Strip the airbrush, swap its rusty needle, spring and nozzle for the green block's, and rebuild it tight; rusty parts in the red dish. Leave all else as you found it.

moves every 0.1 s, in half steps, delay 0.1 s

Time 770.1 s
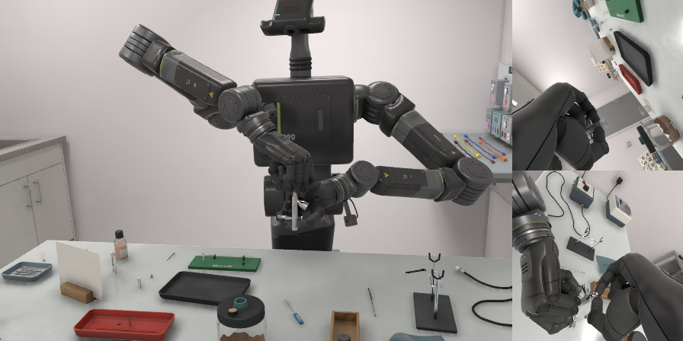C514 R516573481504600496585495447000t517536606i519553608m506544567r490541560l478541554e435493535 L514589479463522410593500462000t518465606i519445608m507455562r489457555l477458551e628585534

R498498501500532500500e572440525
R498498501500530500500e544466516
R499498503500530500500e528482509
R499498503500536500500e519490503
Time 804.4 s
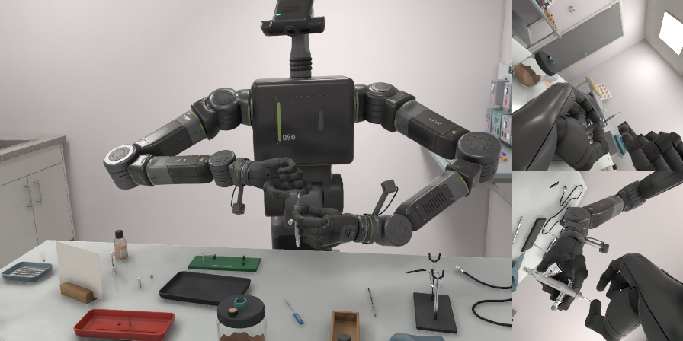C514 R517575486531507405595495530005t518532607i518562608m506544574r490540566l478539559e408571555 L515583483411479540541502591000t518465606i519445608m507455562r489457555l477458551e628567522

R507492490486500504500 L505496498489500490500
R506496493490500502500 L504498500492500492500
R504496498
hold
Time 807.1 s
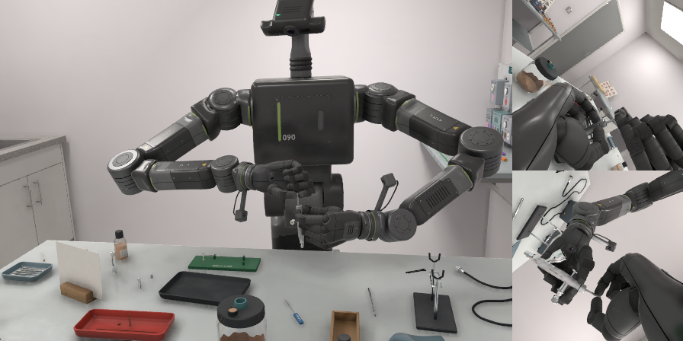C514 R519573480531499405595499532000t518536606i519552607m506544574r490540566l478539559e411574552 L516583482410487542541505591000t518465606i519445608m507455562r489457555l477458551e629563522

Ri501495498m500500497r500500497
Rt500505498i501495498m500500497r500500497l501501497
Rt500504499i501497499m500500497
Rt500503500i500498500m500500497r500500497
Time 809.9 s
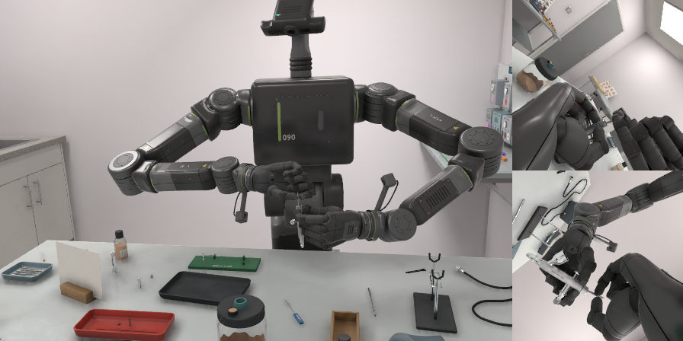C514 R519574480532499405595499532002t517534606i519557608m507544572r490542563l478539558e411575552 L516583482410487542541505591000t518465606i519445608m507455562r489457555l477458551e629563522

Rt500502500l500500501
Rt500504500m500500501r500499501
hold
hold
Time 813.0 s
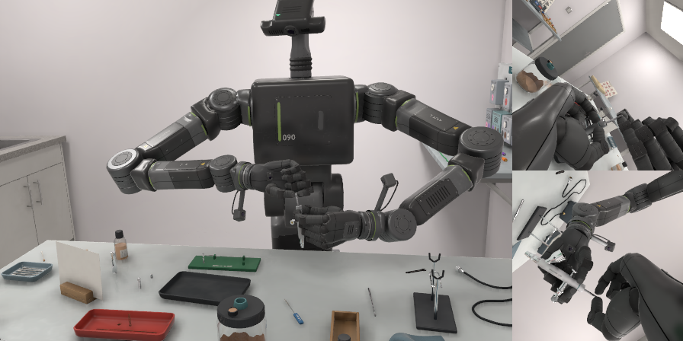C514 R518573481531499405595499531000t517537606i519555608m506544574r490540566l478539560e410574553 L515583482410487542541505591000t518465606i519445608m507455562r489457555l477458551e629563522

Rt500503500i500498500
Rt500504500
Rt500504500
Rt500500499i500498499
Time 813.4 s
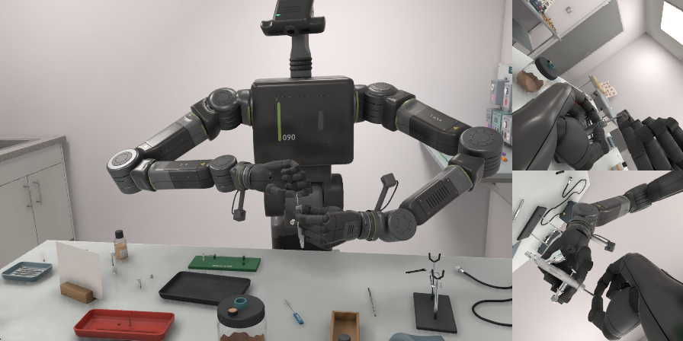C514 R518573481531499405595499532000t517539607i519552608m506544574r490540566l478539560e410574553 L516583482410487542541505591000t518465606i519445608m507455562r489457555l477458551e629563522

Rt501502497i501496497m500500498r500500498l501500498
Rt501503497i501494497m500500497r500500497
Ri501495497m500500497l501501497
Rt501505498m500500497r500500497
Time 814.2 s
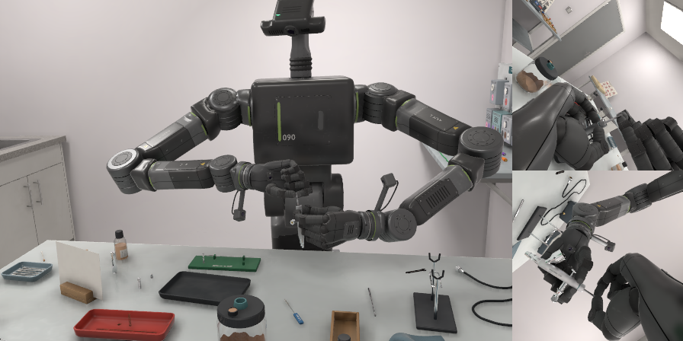C514 R518573481531499405595499532000t518539606i519551608m506544569r490540561l479540555e410574553 L516583482410487542541505591000t518465606i519445608m507455562r489457555l477458551e629563522

Rm500500497r500501497l500500498
R501498502498500501500
R503498501m500501497r500501498l500501498
hold
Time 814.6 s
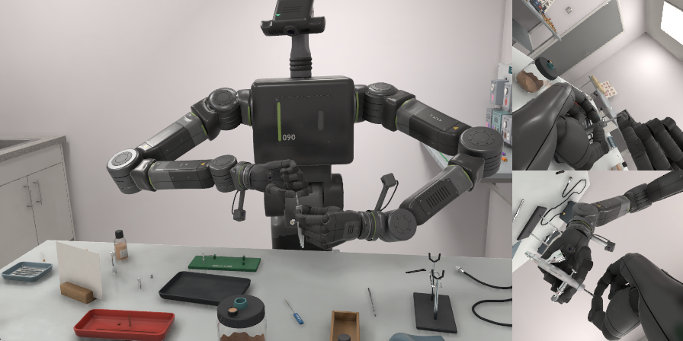C514 R518573481532499405595500532000t518539606i519551608m506544565r490541558l478540553e410574553 L516583482410487542541505591000t518465606i519445608m507455562r489457555l477458551e629563522

R504498500
R504498500r500501499l500501499
R504498500
R504498500498502501500
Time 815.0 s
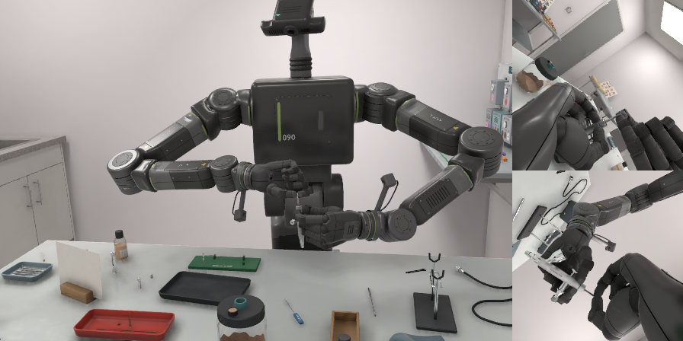C514 R518573481531498405595500531000t517539606i519551608m506545563r490541557l478541551e411574552 L516583482410487542541505591000t518465606i519445608m507455562r489457555l477458551e629563522

hold
hold
hold
hold
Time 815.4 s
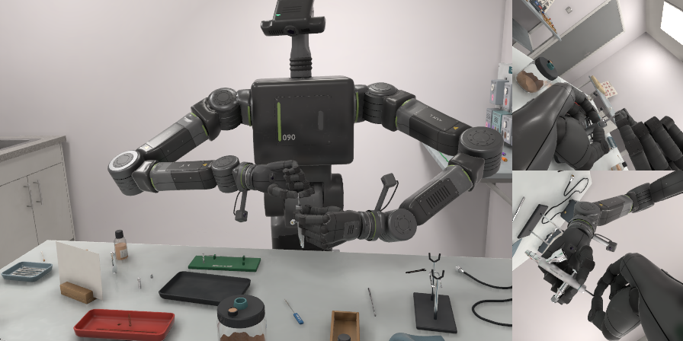C514 R519573480531498405595500531000t518539606i519552608m506545563r490542556l478542551e411575552 L516583482410487542541505591000t518465606i519445608m507455562r489457555l477458551e629563522

R502500504497500499500
R502502504496500500500
R499504503496500500500
R499504503
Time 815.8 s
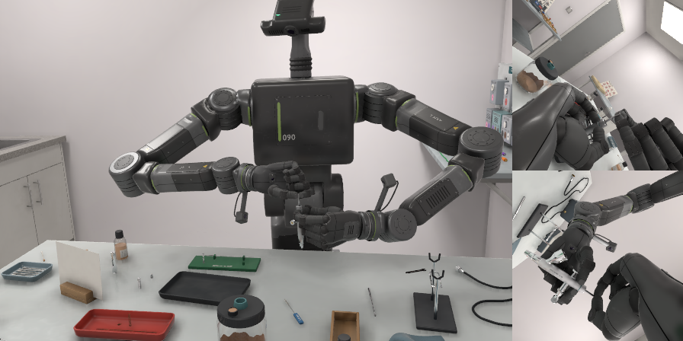C514 R519573481531496405595501531000t517539606i519552608m506545563r490542556l478542551e411576553 L516583482410487542541505591000t518465606i519445608m507455562r489457555l477458551e629564522

hold
hold
hold
R501500502t500502499i500498499r500501500
R501498502t501500500i500499500r500500499
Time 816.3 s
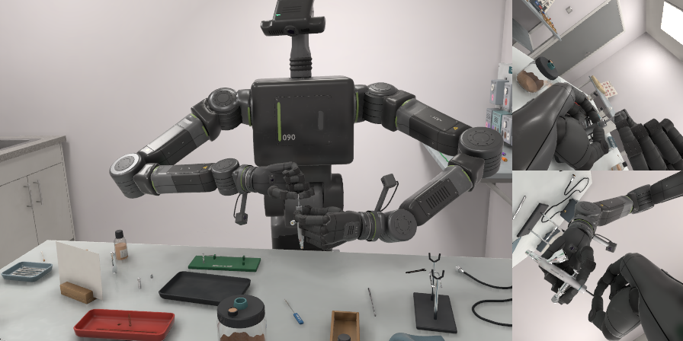C514 R519574481531495405595501531000t517539606i519552608m506545563r490542556l478542551e412577553 L516583482410487542541505591000t518465606i519445608m507455562r489457555l477458551e629564522

Rt500499500i500501500r500499500
Rt501498500i500502500r500499500
Rt500497500i500503500
R501496502t500497500i500504500 Lt502480489
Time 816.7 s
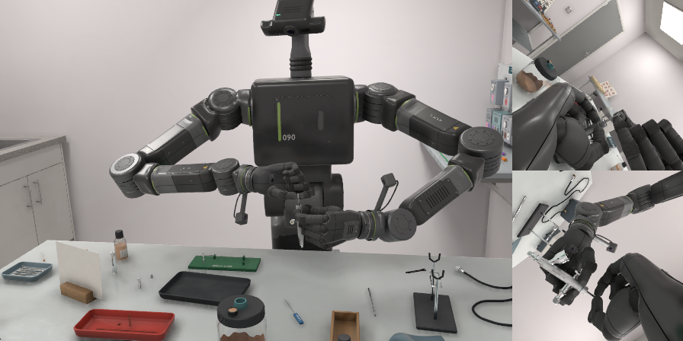C514 R519574481531495405595501531000t517537606i519553608m506545563r490541556l478542551e412577553 L515583482410487542541505591000t518465606i519445608m507455562r489457555l477458551e629563522

Rt500493500i499509500m500499504r500500503l500499503
Rt500495500m500498507r500499503
Rt500497500m500499509r500499507l501498506
Rl501499503
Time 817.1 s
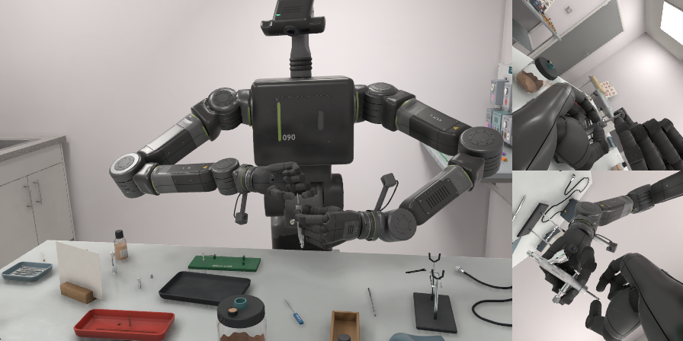C514 R519574481531495405595501531006t517531606i518561608m506543568r490541559l478541553e412577553 L515583482410487542541505591000t518465606i519445608m507455562r489457555l477458551e629563522

Rm500501504r500500503l500500503
R501498506r500500502l500500502
R499498512m500500502r500500502
R495498518
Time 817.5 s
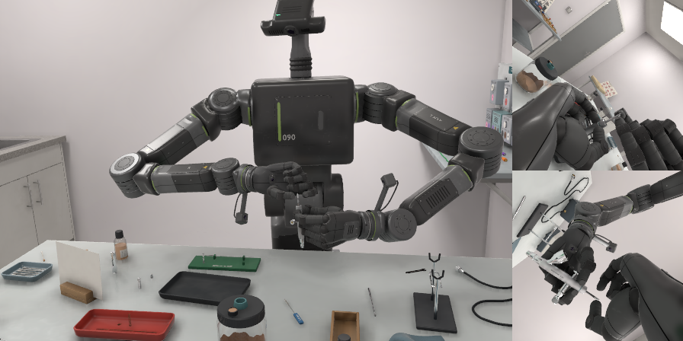C514 R519574481531495405595501531007t517531606i518562608m506544573r490540564l478540557e412577553 L516583482410487542541505591000t518465606i519445608m507455562r489457555l477458551e629563522

R493498525r500500502l500500501
R492500527
R494498522
R497500512l501499501
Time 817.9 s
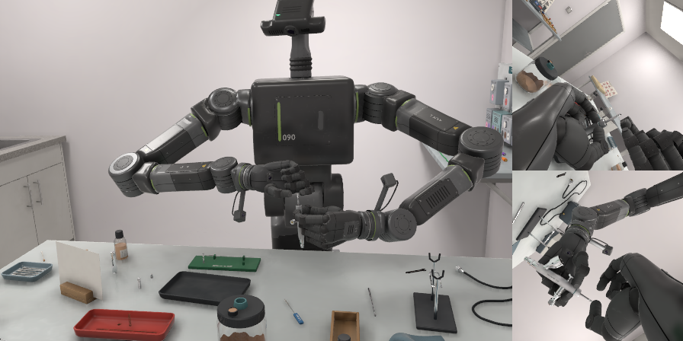C514 R517574485531495405595501531007t517531606i518562608m506543574r490540566l478540559e410577557 L516583482410487542541505591000t518465606i519445608m507455562r489457555l477458551e629563522

R499498507
hold
hold
hold
R495498509505496507500t501501500i500499500
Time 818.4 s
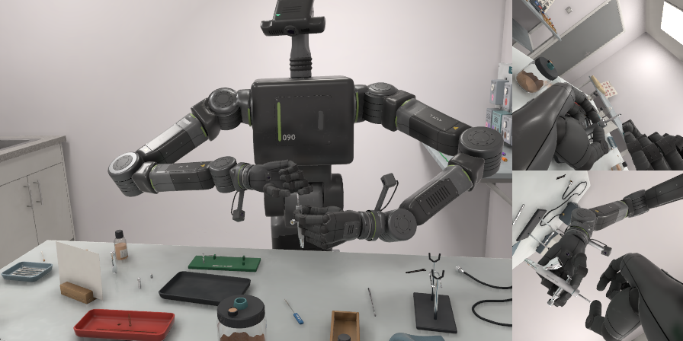C514 R517574486531495405595501531007t517531606i518562608m506543574r490540566l479539560e409577558 L516583482410487542541505591000t518465606i519445608m507455562r489457555l477458551e629563522

R488498516510490513500
R482496519514488516500t500501500
R483498521515488515500
R483498521515488515500
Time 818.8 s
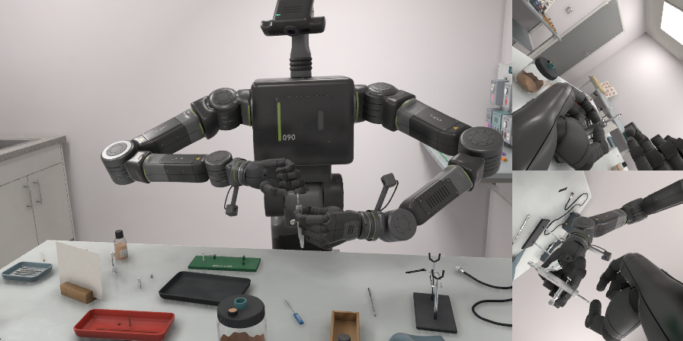C514 R515574489536503407593506536006t518532606i518562608m506543574r490540566l479539560e405566556 L515583482410487542541505591000t518465606i519445608m507455562r489457555l477458551e629563522

R483500521516488517500
R483500521516490517500
R485500520514490516500
R487500519514488516500
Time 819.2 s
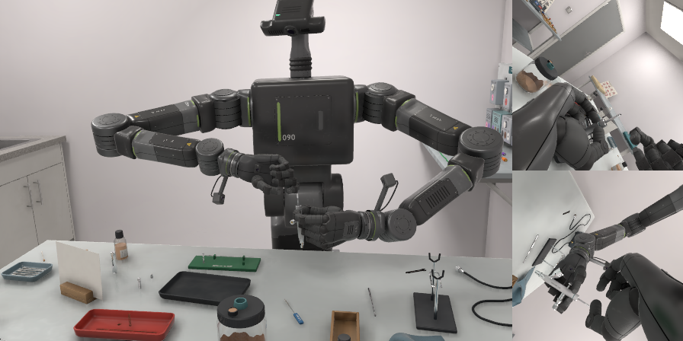C514 R511575493542518411589511544005t517532606i518562608m506543574r490540566l479539560e400547555 L515583482410487542541505591000t518465606i519445608m507455562r489457555l477458551e629564522

R486502517515488515500
R487502515516490517500
R487504515514490518500
R485502515514490516500
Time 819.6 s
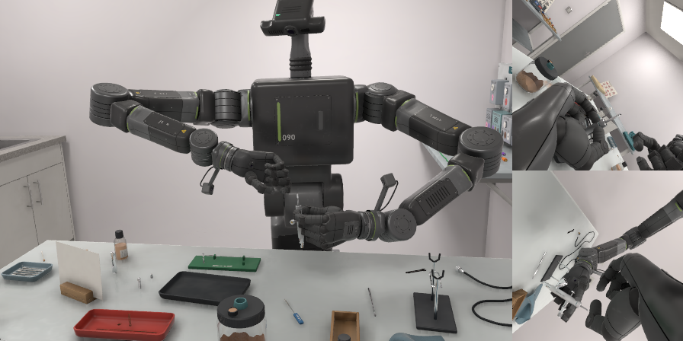C514 R508576497546532417584515553005t517532606i518562608m506543574r490540566l479539560e402526554 L515583482410487542541505591000t518465606i519445608m507455562r489457555l477458551e629564522

R487502515513490514500e523432498
R489504514512492512500e511464504
R490508513510492513500e505484502
R490508511512492512500e504486500
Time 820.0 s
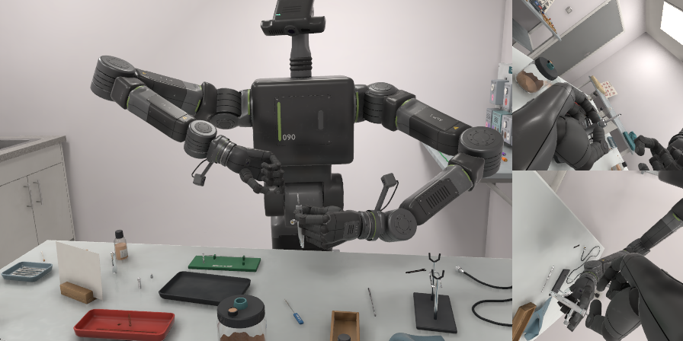C514 R506578500548543424578519560005t517532606i518562608m506543574r490540566l479539560e406512554 L516583482410487542541505591000t518465606i519445608m507455562r489457555l477458551e629563522

R491506510512492512500e507484497
R491506510510494513500e506486499
R492506512510494513500e508488499
R492504512511492510500
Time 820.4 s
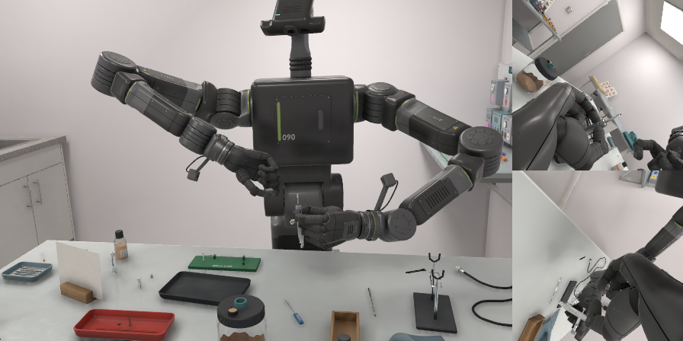C514 R503580502548553430573520566005t517532606i518562608m506543574r490540566l479539560e407510554 L515583482410487542541505591000t518465606i519445608m507455562r489457555l477458551e629563522

R490508513513490514500
R481524521525482526500e527470477 L501498502503500503500
R473540532537472540500e540478456 L501500502507500506500
R471554533545466548500e548494435 L501500502507500506500
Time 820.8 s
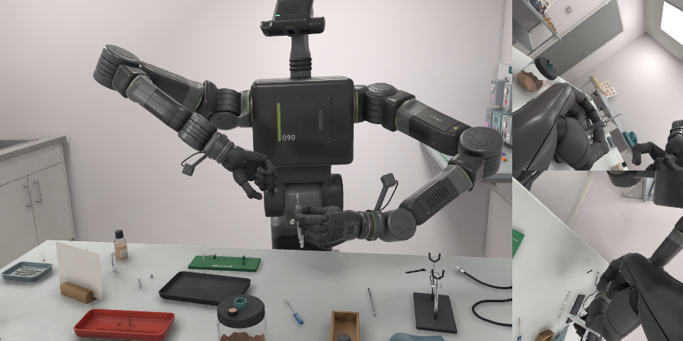C514 R500583505546566441564521574005t517532606i518562608m506543574r490540566l479539560e410505552 L515583482410486541541505591000t518465606i519445608m507455562r489457555l477458551e629564522

R474564529546466550500e558514418
R478572525544466550500e566532407
R484580523543466549500e573554402
R490582517539470544500e575572408
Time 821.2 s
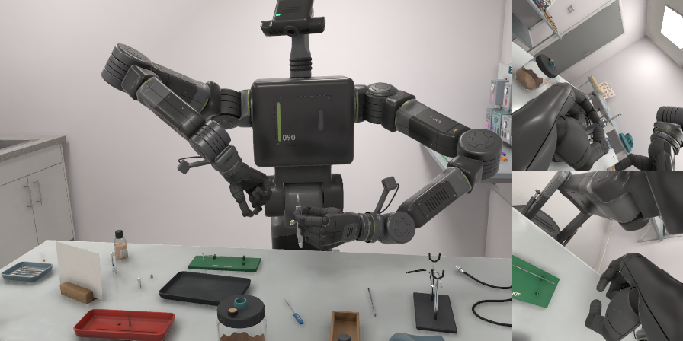C514 R494598512528593476538512592005t517532606i518562608m506543574r490540566l479539560e421508536 L515583482410483541541503591000t518465606i519445608m507455562r489457555l477458551e629565522

R494580511534476537500e567578424
R495570509525482526500e551574447
R498554505513490514500e526560471
R500534504505496507500e508542488
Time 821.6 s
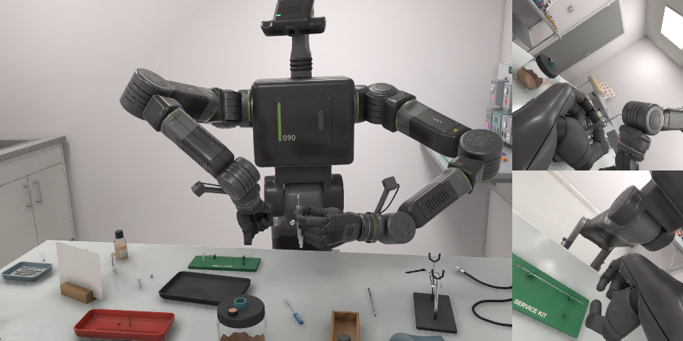C514 R491615515504600504519495598005t517532606i518562608m506543574r490540566l479539560e435523520 L516583482410483541541503591000t518465606i519445608m507455562r489457555l477458551e629565522

R500516504e498524496
R499506503e497514499
hold
hold
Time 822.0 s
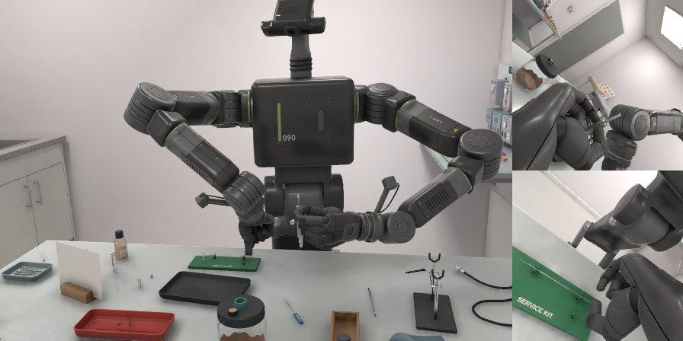C514 R491620516501600506518494598005t517532606i518562608m506543574r490540566l479539560e436529519 L516583482410483541541503591000t518465606i519445608m507455562r489457555l477458551e629565522

hold
R501498502
R501502502
R501506502e499518498
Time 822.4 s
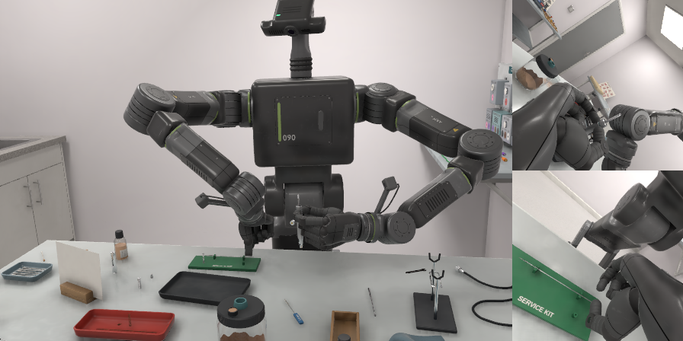C514 R491620516501600506518494598005t517532606i518562608m506543574r490540566l479539560e436530519 L516583482410483541541503591000t518465606i519445608m507455562r489457555l477458551e629565522

R503512501e496522500
R502516499e496524500
R502516499498498501500e502522495
R501514502
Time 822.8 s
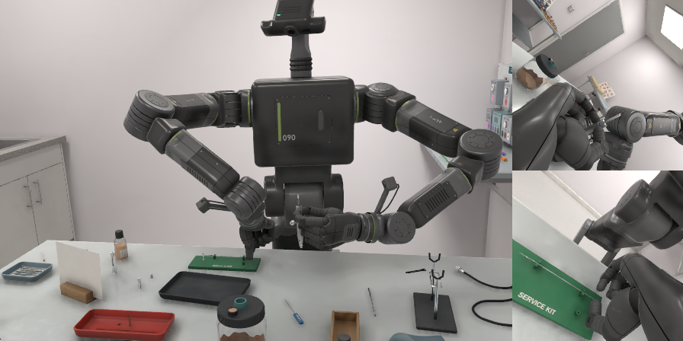C514 R491623515501600506518494598005t517532606i518562608m506543574r490540566l479539560e435533519 L515583482410483541541503591000t518465606i519445608m507455562r489457555l477458551e629565522

R501510502
hold
R501500502
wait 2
Rt500504500i500495500
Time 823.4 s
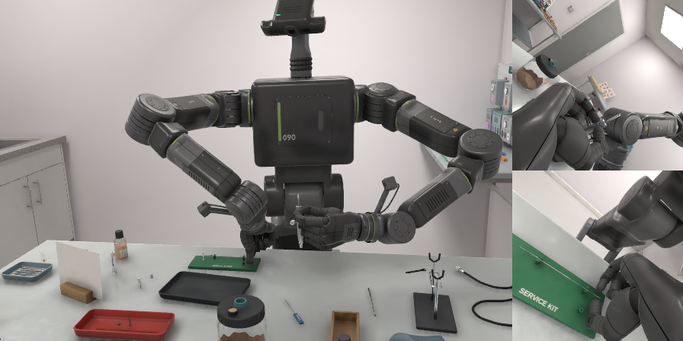C514 R492625515501600506517494598005t517532606i518562608m506543574r490540566l479539560e436535518 L516583482410483541541503591000t518465606i519445608m507455562r489457555l477458551e629565522

R502498504
Rt500504500i500495500
Ri501494500
Rt500502500
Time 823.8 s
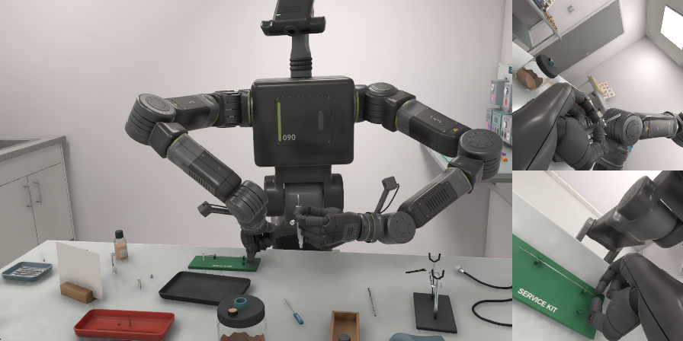C514 R492625516501600506517494598000t517536607i518557608m506543574r490540566l479539560e436535518 L516583482410483541541503591000t518465606i519445608m507455562r489457555l477458551e629565522

Ri501495499
Rt500502500
Rt500504500
Rt500504500
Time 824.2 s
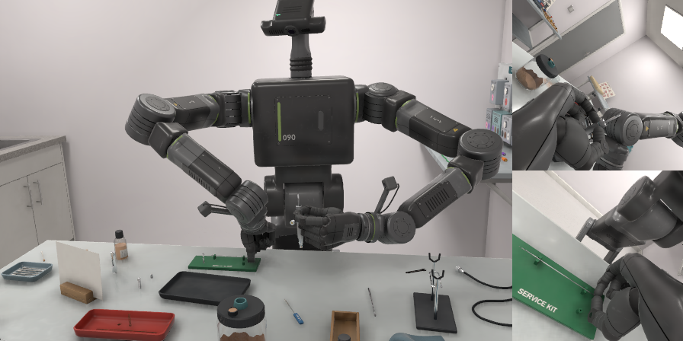C514 R492625516501600506517494598000t517538607i519552608m506543574r490540566l479539560e436535518 L516583482410483541541503591000t518465606i519445608m507455562r489457555l477458551e629565522

Rt500505500
Rt501504497i501494497m500500499r500500499l500500499
Rt502509493i502489492m500500497r500500497l500500497
Rt502513490i503484488
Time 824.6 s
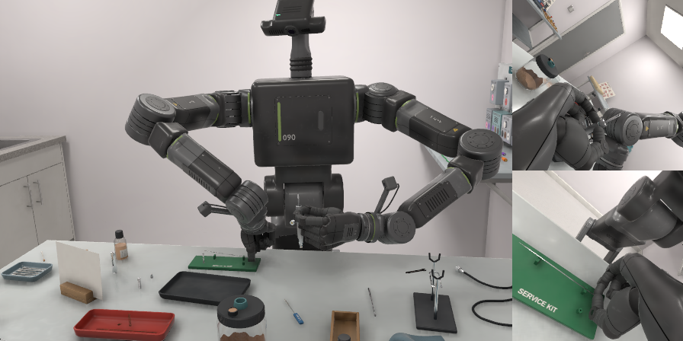C514 R492625516501600506517494598000t517541607i519552608m506543574r490540566l479539559e436535518 L516583482410483541541503591000t518465606i519445608m507455562r489457555l477458551e629565522

R501496502t502511492i503488491m500500497r500500497l501500497
R501490502t502509494i502490493m500500497r500500497l501501498
R501476502t501506497i501493496m500500497l500501498
R501458502499502498500t501503498i501496498m500500497r500501498
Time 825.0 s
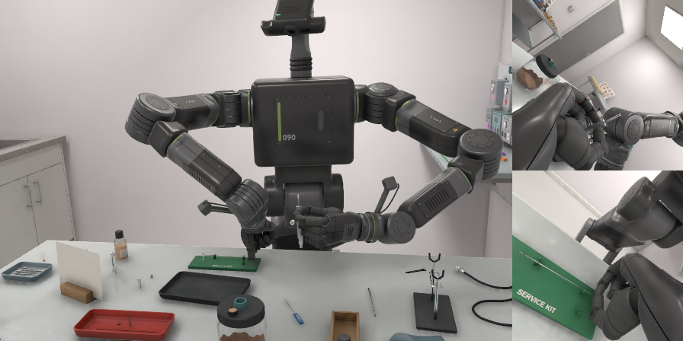C514 R492624516501600506517494598000t517540606i519551608m507543570r491540562l479540555e436535518 L516583482410483541541503591000t518465606i519445608m507455562r489457555l477458551e629565522

R500438500495504493500m500500499
R500418500489508490500m500500501r499501501l500500501
R502398499484512483500
R503386497479516477500
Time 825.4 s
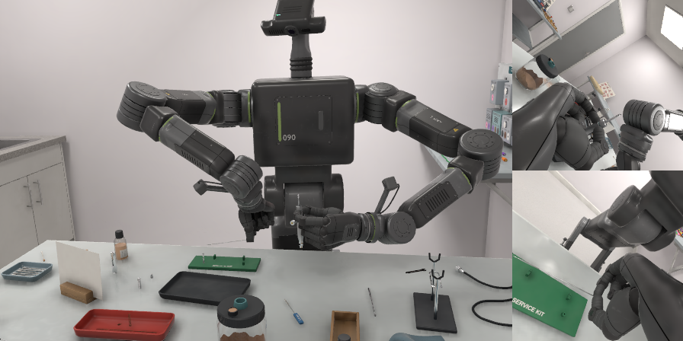C514 R492610515506600500521499598000t518540606i520550608m507543569r490541561l479540555e430528522 L516583482410483541541503591000t518465606i519445608m507455562r489457555l477458551e629565522

R506384493474520472500m500500501e432452569
R507386490474520470500e439460571
R510392489474520470500
R513398485474520472500l501500501
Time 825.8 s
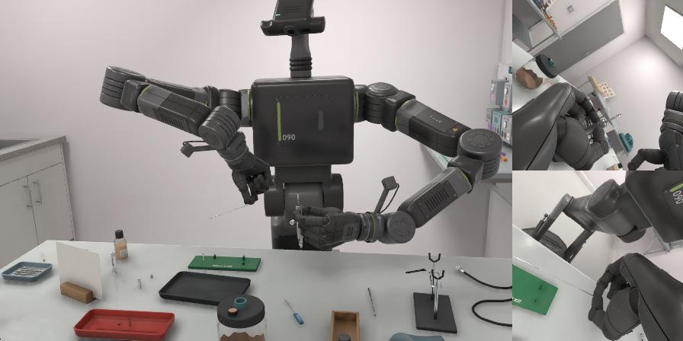C514 R494586512525595480534511593000t518540606i520550608m507543570r490541562l478540556e417518536 L515583482410483541541503591000t518465606i519445608m507455562r489457555l477458551e629565522

R516402482474520472500
R518410481474520472500
R518416481474520470500
R519422479472520471500
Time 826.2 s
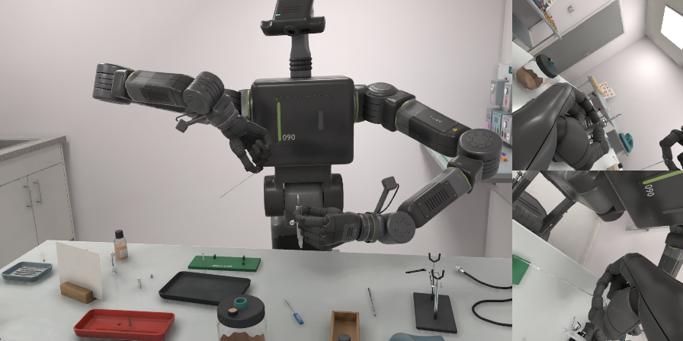C514 R498566507538582459551519584000t518540606i520550608m507543570r490541562l479540556e408516548 L515583482410483541541503591000t518465606i519445608m507455562r489457555l477458551e629565522

R521428478472520471500
R524434476472518471500e484502529
R526440475474518470500e487500525
R525446473474520470500
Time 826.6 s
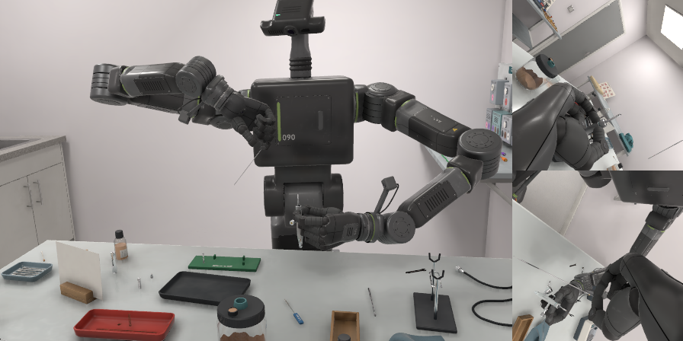C514 R502551501547563438566522572000t518540606i520550608m507543570r490541562l479540556e404517555 L515583482410483541541503591000t518465606i519445608m507455562r489457555l477458551e629565522

R526452471472520471500
R528458470472520471500
R530462469472520471500
R532470468472520471500
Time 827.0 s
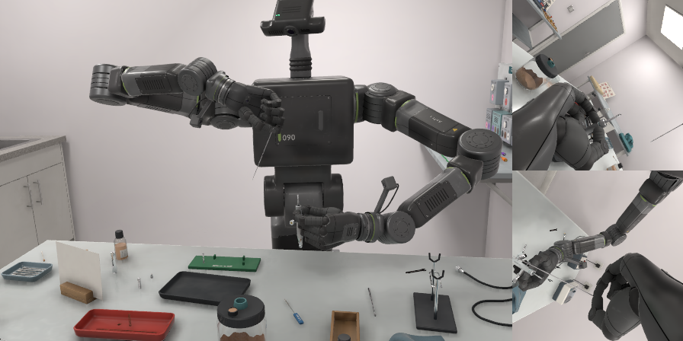C514 R508541494547540421580519557000t518540606i520550608m507543570r490541562l479540556e402517558 L515583482410483541541503591000t518465606i519445608m507455562r489457555l477458551e629565522

R528476470475518474500
R526484480482514479500
R524488485486510484500
R520490487487508486500
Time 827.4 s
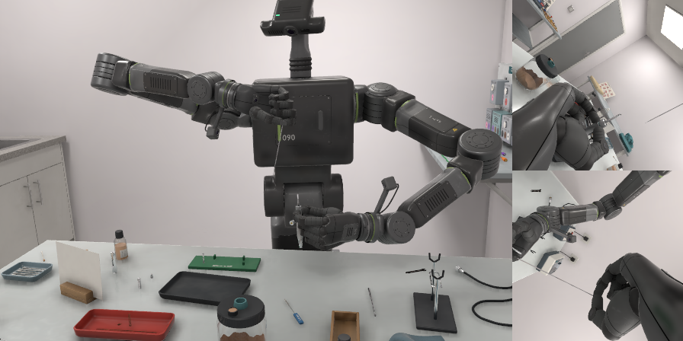C514 R513536488542519411589512545000t518540606i520550608m507543570r490541562l479540556e405510557 L515583482410483541541503591000t518465606i519445608m507455562r489457555l477458551e629565522

R519492483485510485500
R522494475480514480500e564434472
R522500471480516478500e553472452
R517510475484514483500e535502450
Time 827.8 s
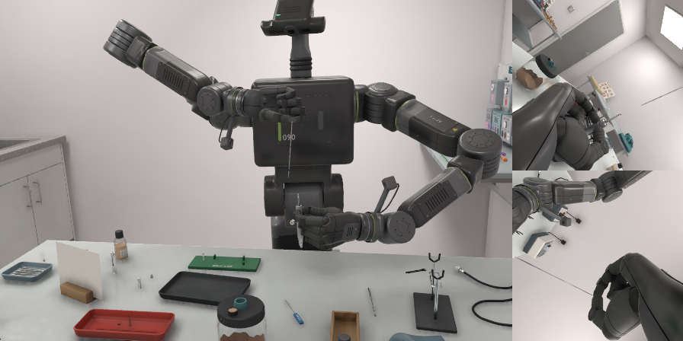C514 R518534483536504407593506537000t518540606i520550608m507543570r490541562l479540556e417492555 L516583482410483541541503591000t518465606i519445608m507455562r489457555l477458551e629565522

R511516484489508490500e519516459
R505512496494504496500e502518475
R501508502e494516487
hold
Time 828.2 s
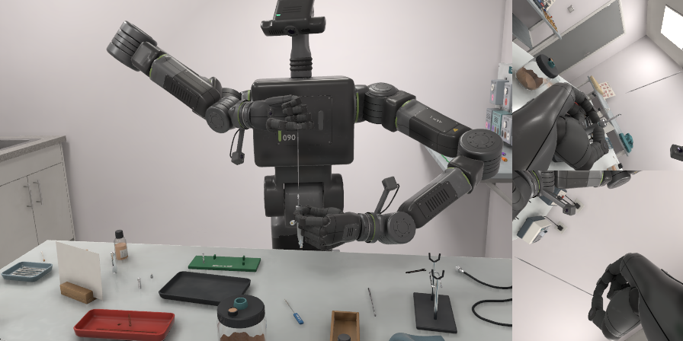C514 R519537480531496405595502531000t518540606i520550608m507543570r490541562l479540556e422493547 L515583482410483541541503591000t518465606i519445608m507455562r489457555l477458551e629565522

hold
hold
hold
R499498503502500499500
R500498504504500498500e490508502
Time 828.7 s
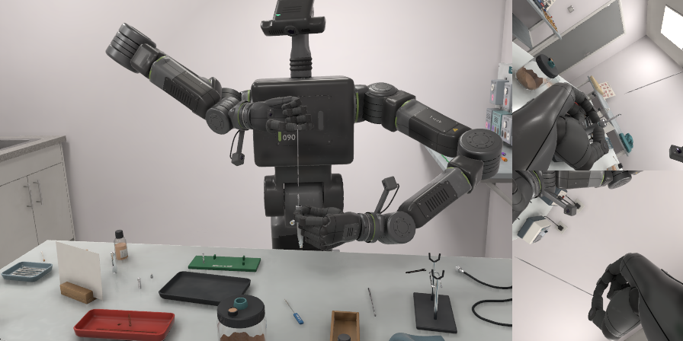C514 R519537480531496405595502531000t518540606i520550608m507543570r490541562l479540556e421495546 L516583482410483541541503591000t518465606i519445608m507455562r489457555l477458551e629565522

R501496506508500499500e488510503
R501498506513500501500e490508507
R501498506515500500500
R502498505515500500500e492502508
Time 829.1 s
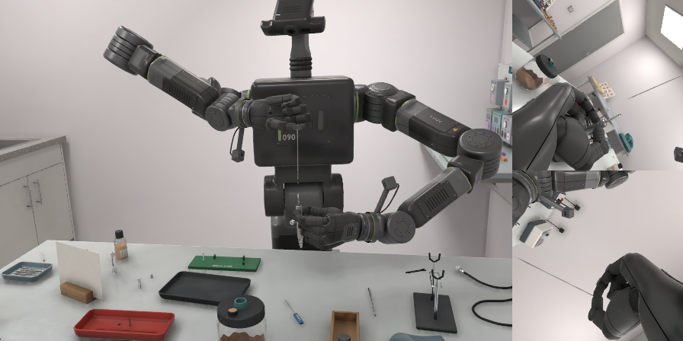C514 R519538480531502405595500531000t518540606i520550608m507543570r490541562l479540556e420496547 L515583482410483541541503591000t518465606i519445608m507455562r489457555l477458551e629565522

R502500505511500500500e492508501
R502504504509500500500
R499508503e494514496
R501508502502500499500e490518493
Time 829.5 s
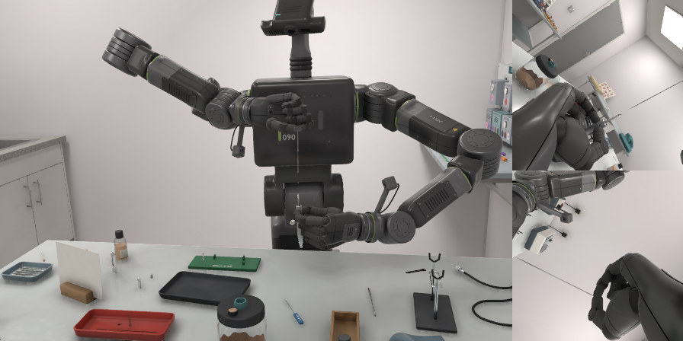C514 R519539481531510405595497531000t518540606i520550608m507543570r490541562l479540556e418497548 L515583482410483541541503591000t518465606i519445608m507455562r489457555l477458551e629565522

R502508504e492520492
R502504504e494514496
R500502504500500500500e495508498
Re497504499
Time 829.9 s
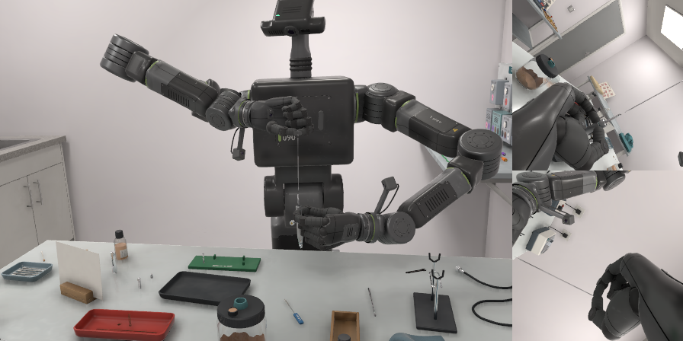C514 R519540481531510405595497531000t518540606i520550608m507543570r490541562l479540556e417500547 L515583482410483541541503591000t518465606i519445608m507455562r489457555l477458551e629565522

R501498502
hold
hold
hold
R501500502e497510497
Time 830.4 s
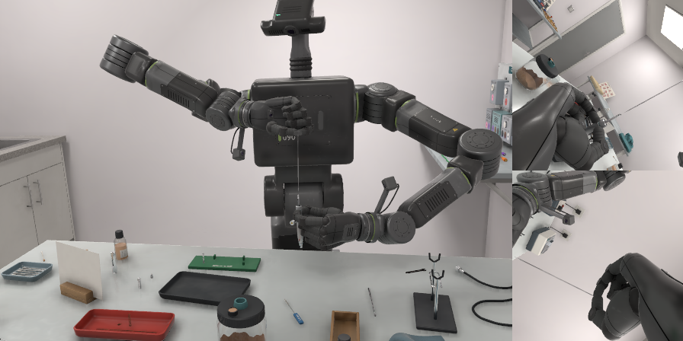C514 R519540481531510405595496531000t518540606i520550608m507543570r490541562l479540556e416501547 L515583482410483541541503591000t518465606i519445608m507455562r489457555l477458551e629565522

R501502502e494514496
Re494516496
hold
hold
